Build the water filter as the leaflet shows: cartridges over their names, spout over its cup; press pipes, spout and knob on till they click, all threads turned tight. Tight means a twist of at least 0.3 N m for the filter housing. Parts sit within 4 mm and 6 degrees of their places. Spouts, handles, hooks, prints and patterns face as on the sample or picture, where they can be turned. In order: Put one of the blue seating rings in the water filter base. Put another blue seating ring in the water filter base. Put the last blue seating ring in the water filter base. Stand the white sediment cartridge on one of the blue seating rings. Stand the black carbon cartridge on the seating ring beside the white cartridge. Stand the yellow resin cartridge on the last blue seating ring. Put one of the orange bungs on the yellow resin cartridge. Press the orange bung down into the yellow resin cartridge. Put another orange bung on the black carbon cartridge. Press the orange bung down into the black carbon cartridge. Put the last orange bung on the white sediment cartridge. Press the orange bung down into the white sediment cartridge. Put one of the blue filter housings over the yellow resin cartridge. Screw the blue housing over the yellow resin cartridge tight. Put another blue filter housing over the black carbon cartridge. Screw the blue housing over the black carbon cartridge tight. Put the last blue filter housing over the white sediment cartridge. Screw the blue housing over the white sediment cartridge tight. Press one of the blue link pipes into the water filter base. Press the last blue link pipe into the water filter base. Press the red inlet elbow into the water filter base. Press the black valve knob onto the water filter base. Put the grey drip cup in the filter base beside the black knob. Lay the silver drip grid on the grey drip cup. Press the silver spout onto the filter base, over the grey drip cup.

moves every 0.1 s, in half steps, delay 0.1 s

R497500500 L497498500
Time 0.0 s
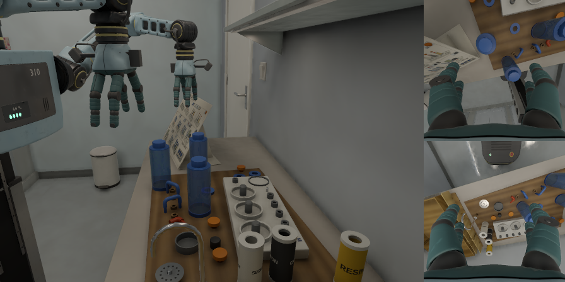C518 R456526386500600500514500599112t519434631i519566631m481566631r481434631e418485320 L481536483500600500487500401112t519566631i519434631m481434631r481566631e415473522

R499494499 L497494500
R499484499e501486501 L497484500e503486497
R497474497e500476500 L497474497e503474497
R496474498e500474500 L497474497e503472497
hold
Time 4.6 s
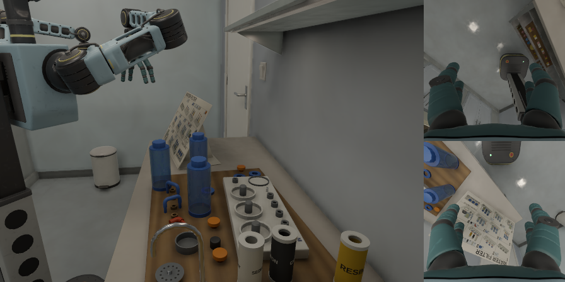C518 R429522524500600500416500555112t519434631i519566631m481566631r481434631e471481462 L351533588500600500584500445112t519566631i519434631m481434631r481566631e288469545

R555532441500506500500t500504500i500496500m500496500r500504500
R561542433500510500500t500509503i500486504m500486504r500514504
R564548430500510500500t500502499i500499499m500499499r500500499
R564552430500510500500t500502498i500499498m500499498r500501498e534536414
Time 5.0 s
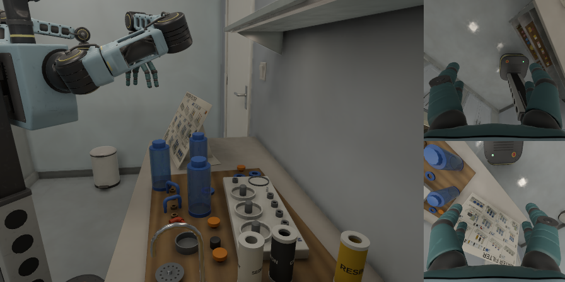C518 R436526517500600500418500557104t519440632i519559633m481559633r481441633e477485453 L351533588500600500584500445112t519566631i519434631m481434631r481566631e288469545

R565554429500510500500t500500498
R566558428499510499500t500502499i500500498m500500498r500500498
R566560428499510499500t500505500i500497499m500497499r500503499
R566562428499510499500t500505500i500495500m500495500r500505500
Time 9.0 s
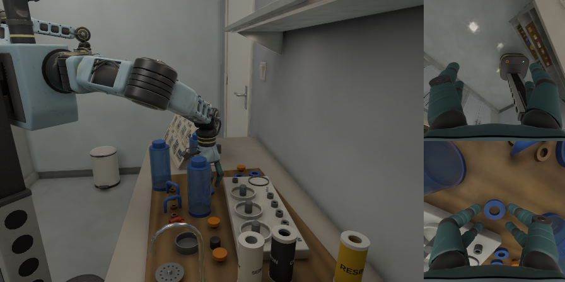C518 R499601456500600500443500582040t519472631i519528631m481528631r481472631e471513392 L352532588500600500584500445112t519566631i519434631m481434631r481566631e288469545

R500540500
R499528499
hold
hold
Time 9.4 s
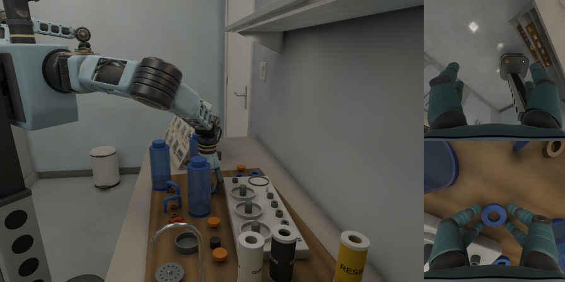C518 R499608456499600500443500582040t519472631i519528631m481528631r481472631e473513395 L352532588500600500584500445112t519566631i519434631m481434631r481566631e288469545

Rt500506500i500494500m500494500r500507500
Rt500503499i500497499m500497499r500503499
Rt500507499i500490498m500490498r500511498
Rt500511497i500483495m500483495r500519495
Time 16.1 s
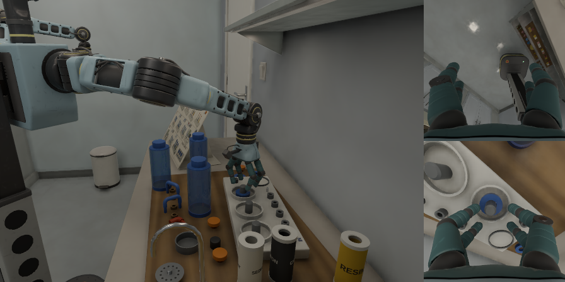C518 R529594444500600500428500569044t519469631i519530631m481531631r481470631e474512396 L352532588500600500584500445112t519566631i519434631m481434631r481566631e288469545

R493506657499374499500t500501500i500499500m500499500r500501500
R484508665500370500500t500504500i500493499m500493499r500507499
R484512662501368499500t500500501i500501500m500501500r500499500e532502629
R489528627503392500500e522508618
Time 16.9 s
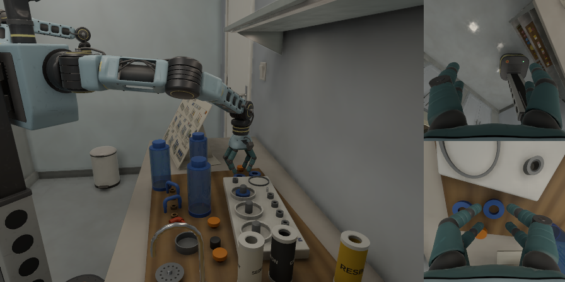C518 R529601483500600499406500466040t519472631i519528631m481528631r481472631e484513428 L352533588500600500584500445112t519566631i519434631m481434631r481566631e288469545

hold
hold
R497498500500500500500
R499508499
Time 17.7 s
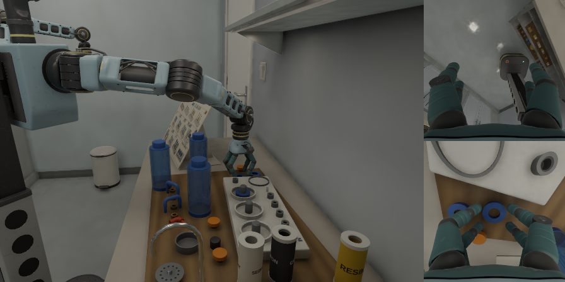C518 R529605483500600500406500465040t519472631i519528631m481528631r481472631e484515430 L352532588500600500584500445112t519566631i519434631m481434631r481566631e288469545

hold
hold
hold
Rt500512500i500489500m500488500r500511500
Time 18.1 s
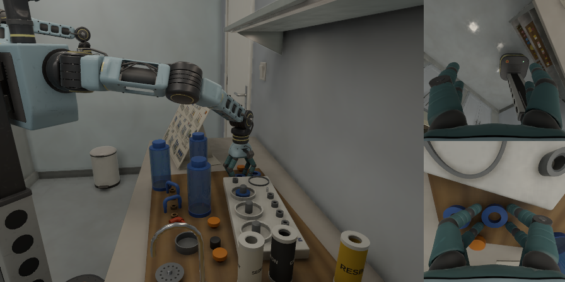C518 R529608483500600500406500465040t519472631i519528631m481528631r481472631e484517432 L352532588500600500584500445112t519566631i519434631m481434631r481566631e288469545

hold
Rt500503500i500498500m500497500r500502500
Rt500504498i500492498m500492498r500508498
Rt500508496i500485494m500486494r500515494
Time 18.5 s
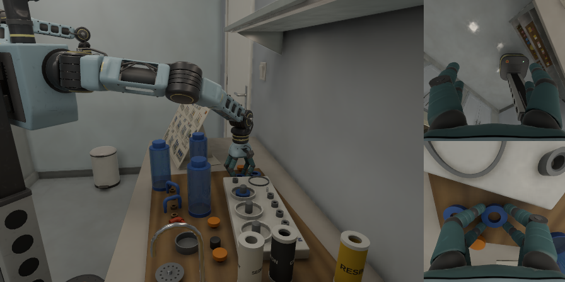C518 R529608483500600500407500464029t519478632i519523631m481522631r481477631e484517432 L352532588500600500584500445112t519566631i519434631m481434631r481566631e288469545

Rt500510496i500482494m500484494r500518494
hold
hold
hold
Re500514500
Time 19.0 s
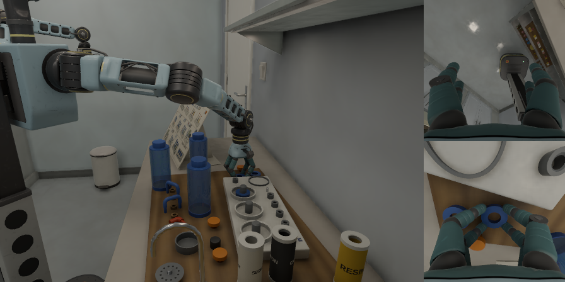C518 R529608483500600500406500465025t519480630i519521630m481521630r481479630e484517432 L352532588500600500584500445112t519566631i519434631m481434631r481566631e288469545

Re496526490
Re494538484
Re493544487
Re491546487
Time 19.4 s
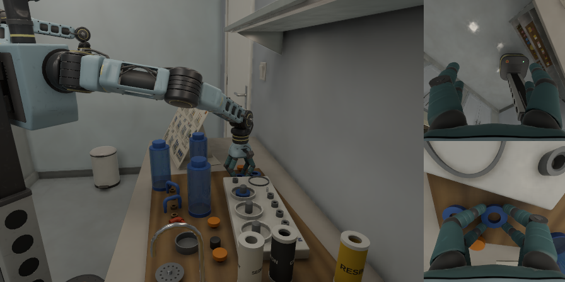C518 R529608483500600500407500464025t519480630i519521630m481521630r481479630e484520430 L352532588500600500584500445112t519566631i519434631m481434631r481566631e288469545

Re490544490
Re488546490
Re486548494
Re485548495
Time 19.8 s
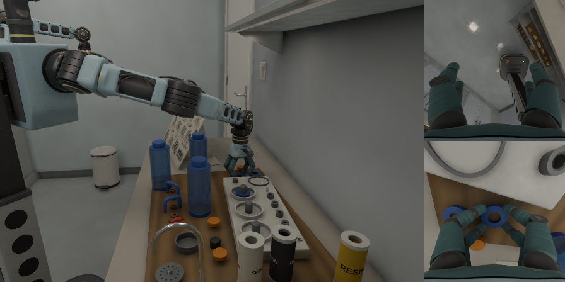C518 R529608483500600500407500464025t519480630i519521630m481521630r481479630e482526428 L352532588500600500584500445112t519566631i519434631m481434631r481566631e288469545

Re482552498
Re480554502
Re477558508
Re474558510
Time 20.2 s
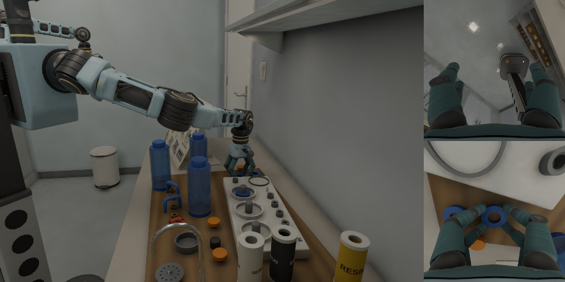C518 R529608483500600500407500464025t519480630i519521630m481521630r481479630e480534427 L352532588500600500584500445112t519566631i519434631m481434631r481566631e288469545

Re471560516
Re469560523
Re465560530
hold
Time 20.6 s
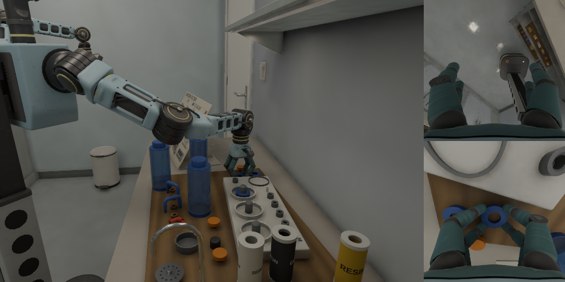C518 R529608483500600500407500464025t519480630i519521630m481521630r481479630e475543428 L352532588500600500584500445112t519566631i519434631m481434631r481566631e288469545

Re481530520
hold
hold
Rt499507498
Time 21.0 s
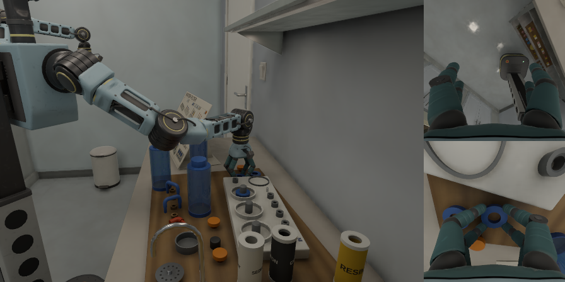C518 R529608482500600500406500465025t519480630i519521630m481521630r481479630e472549431 L352532588500600500584500445112t519566631i519434631m481434631r481566631e288469545

hold
hold
R499480499
R499448499
R497414494500502500500
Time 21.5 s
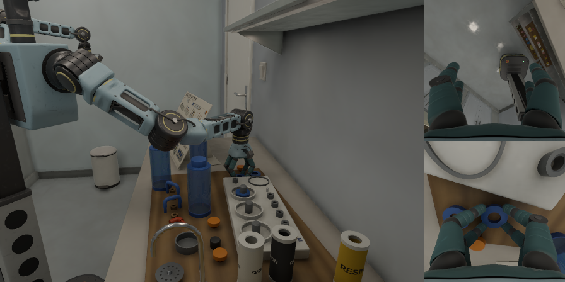C518 R529608482500600500406500465025t519479630i519521630m481521630r481479630e472549431 L352532588500600500584500445112t519566631i519434631m481434631r481566631e288469545

R496396487500506500500
R495410450500512500500
R494442402500520500500
R497470364501522501500
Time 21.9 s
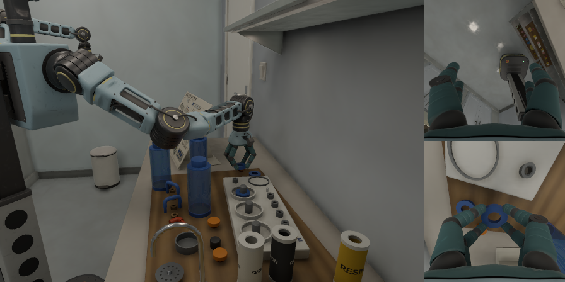C518 R529594480501600500406500467025t519479630i519521630m481521630r481479630e474546427 L352532588500600500584500445112t519566631i519434631m481434631r481566631e288469545

R499484349501522501500
R500484344499520501500
R500480347499520501500e469470395
R500480347499520501500
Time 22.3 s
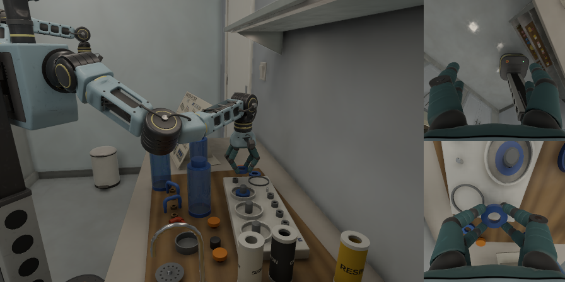C518 R528591458500600501402500479025t519479630i519521630m481521630r481479630e470543408 L352532588500600500584500445112t519566631i519434631m481434631r481566631e288469545

R500488347499520501500
R499488340497522500500e452492430
R499482332497522500500e452488433
R499490354497520500500e461478440
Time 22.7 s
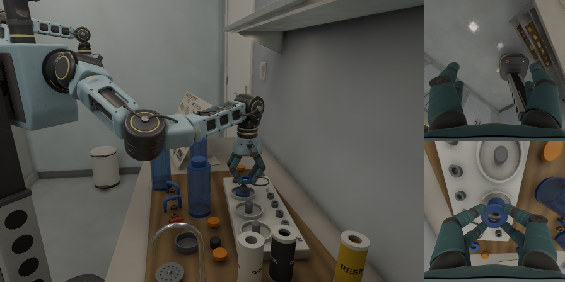C518 R529588435500600501401500490025t519479630i519521630m481521630r481479630e463542395 L352532588500600500584500445112t519566631i519434631m481434631r481566631e288469545

R498514395e472482458
R498526442497508500500
hold
R499512490
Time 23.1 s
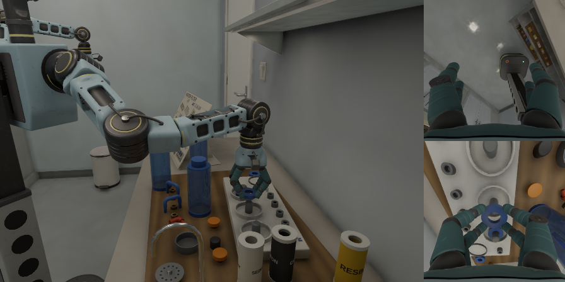C518 R529589416500600500400500498025t519479630i519521630m481521630r481479630e458539387 L352532588500600500584500445112t519566631i519434631m481434631r481566631e288469545

hold
R497500497
hold
hold
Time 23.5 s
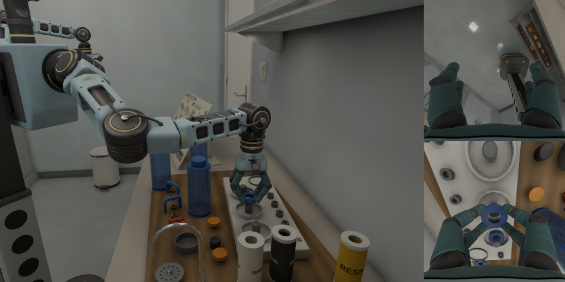C518 R529591414500600500400500499025t519479630i519521630m481521630r481479630e458539387 L352532588500600500584500445112t519566631i519434631m481434631r481566631e288469545

R497500500
R499508501
R500518500501500499500
R499524499
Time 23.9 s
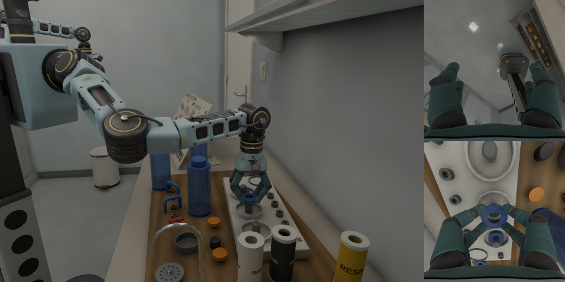C518 R529591415500600499400500499025t519479630i519521630m481521630r481479630e457539387 L352532588500600500584500445112t519566631i519434631m481434631r481566631e288469545

R499526499
R497528500
R497526500
R497518500
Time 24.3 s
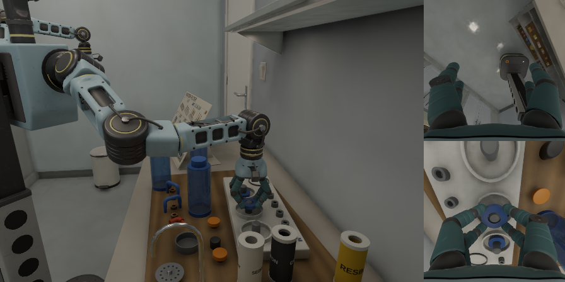C518 R529596415500600500400500499025t519479630i519521630m481521630r481479630e457540387 L352532588500600500584500445112t519566631i519434631m481434631r481566631e288469545

R499510499
hold
hold
R497498500
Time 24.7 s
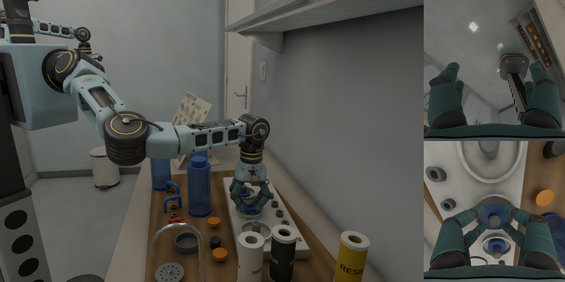C518 R529598415500600500400500499025t519479630i519521630m481521630r481479630e457541388 L352532588500600500584500445112t519566631i519434631m481434631r481566631e288469545

hold
Rt500503499i500492497m500493498r500508497
Rt500499500i500499500m500499500r500499500
Rt500498500i500502500m500502500r500498500
Rt500496500i500504500m500504500r500496500
Rt500494500i500507500m500507500r500494500
Rt500493500i500508500m500508500r500493500
Rt500496501i500505501r500495501
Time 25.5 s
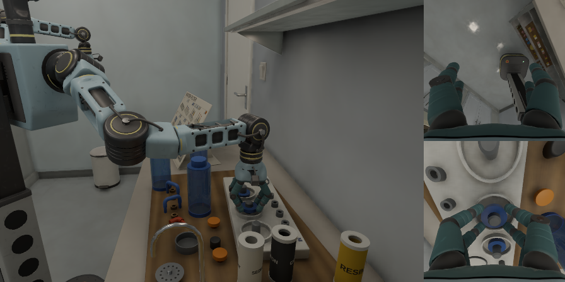C518 R529598415500600500400500499034t519475630i519525631m481524630r481475631e457541388 L352532588500600500584500445112t519566631i519434631m481434631r481566631e288469545

Rt500497501r500496501
Rt500499501i500503501m500502501
Ri500504500
Ri500504500
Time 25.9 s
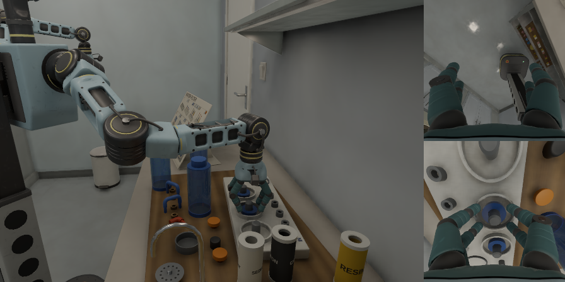C518 R529598415500600500400500499041t519470631i519528631m481530631r481470631e457541388 L352532588500600500584500445112t519566631i519434631m481434631r481566631e288469545

Rm500499500
Ri500501500
Rt499501500i500499500
hold
hold
Rt500499500i500501500m500501500r500498500
Rm500502500
Rt500498500r500497500
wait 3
R502478511501508499500t500498500m500502500
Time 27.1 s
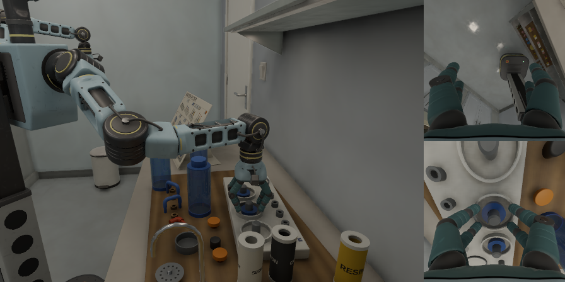C518 R529598415500600500400500499046t518469631i519531631m481531631r481468631e457541388 L352532588500600500584500445112t519566631i519434631m481434631r481566631e288469545

R506456533502520496500t500497500i500501500m500503500
R518448581503546489500t500498500m500502500r500501500
R528454627505570485500i500502500r500499500
R535464656509586481500
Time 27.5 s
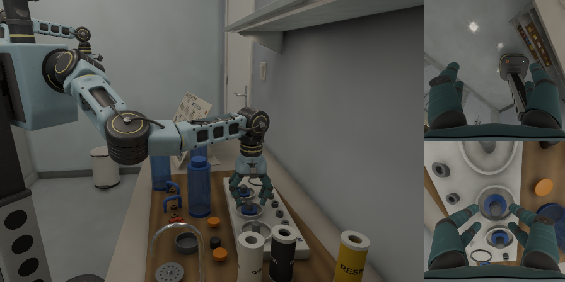C518 R530593419502600501400502509048t518467631i519532631m481533631r481467631e458540389 L352532588500600500584500445112t519566631i519434631m481434631r481566631e288469545

R539470666512590481500i500502500
R539486668516592479500
R540502667519592480500t500499500i500502500m500501500r500499500
R540522664522592480500
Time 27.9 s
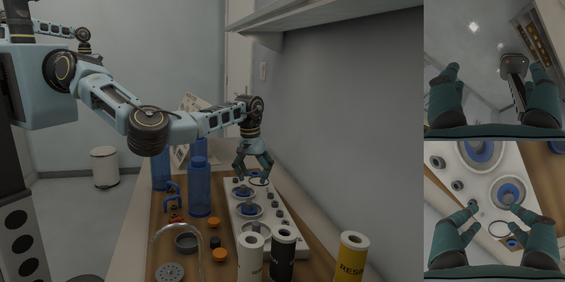C518 R536589444513599501416510553050t518467631i519533631m481533631r481467631e467539399 L352532588500600500584500445112t519566631i519434631m481434631r481566631e288469545

R540534664525592480500t500498500m500502500r500498500
R543530673529594478500
R540520676531592477500
R530524644526574481500
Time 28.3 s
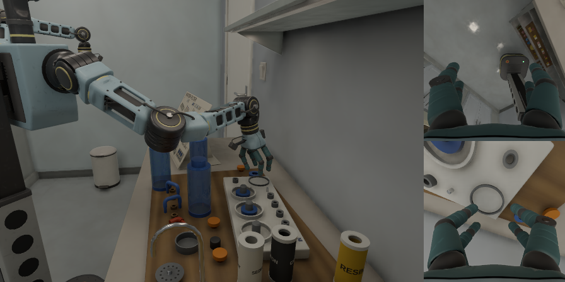C518 R544593470524597503455509589053t518465631i519534631m481534631r481466631e473544418 L352532588500600500584500445112t519566631i519434631m481434631r481566631e288469545

R517536598517550487500
R507534551
R502522520506510495500
R498510504
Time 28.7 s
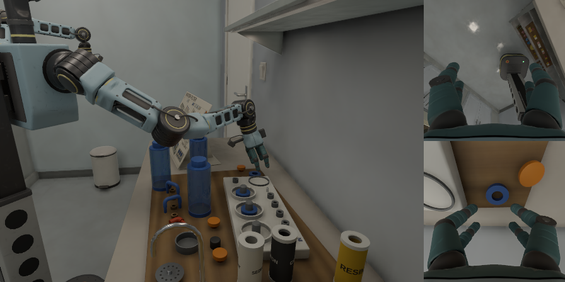C518 R548598489533594503487501599053t518465631i519534631m481535631r481465631e473548435 L352533588500600500584500445112t519566631i519434631m481434631r481566631e288469545

hold
hold
hold
hold
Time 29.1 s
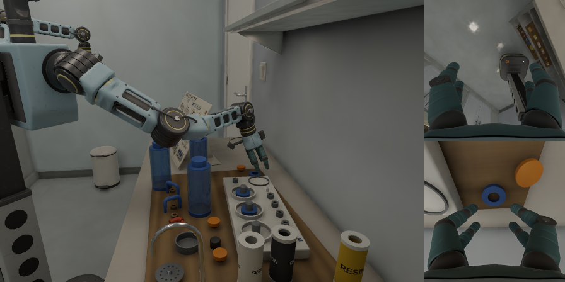C518 R548599490534594504489500599053t518465631i519534631m481535631r481465631e472548436 L352532588500600500584500445112t519566631i519434631m481434631r481566631e288469545

hold
R499500496
hold
hold
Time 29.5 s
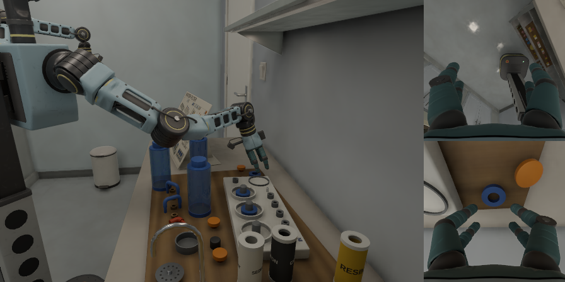C518 R548600489534594504488500599053t518465631i519534631m481535631r481465631e472548436 L352532588500600500584500445112t519566631i519434631m481434631r481566631e288469545

hold
hold
R499514499
R499528499499502501500
R499540499
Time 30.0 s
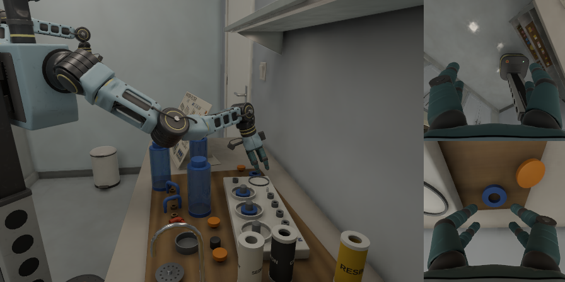C518 R548601489534594504488500599053t518465631i519534631m481535631r481465631e472548436 L352532588500600500584500445112t519566631i519434631m481434631r481566631e288469545

R499538499
R497528500
R497514500
hold
